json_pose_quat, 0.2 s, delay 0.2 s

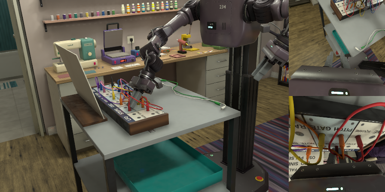R 724 30 69, 68 5 -73, -6 100 1, 10. L 446 427 208, 32 -45 -83, -70 -71 12, 22. Base. Camera 1323 943 491, -56 -76 -33, -79 61 -6
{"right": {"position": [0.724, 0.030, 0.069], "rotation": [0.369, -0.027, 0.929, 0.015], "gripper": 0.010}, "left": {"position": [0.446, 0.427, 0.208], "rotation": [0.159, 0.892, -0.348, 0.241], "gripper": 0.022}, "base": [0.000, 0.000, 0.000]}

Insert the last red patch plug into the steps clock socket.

{"right": {"position": [0.719, 0.029, 0.043], "rotation": [0.356, -0.031, 0.934, 0.013], "gripper": 0.000}, "left": {"position": [0.447, 0.427, 0.208], "rotation": [0.160, 0.892, -0.348, 0.240]}}
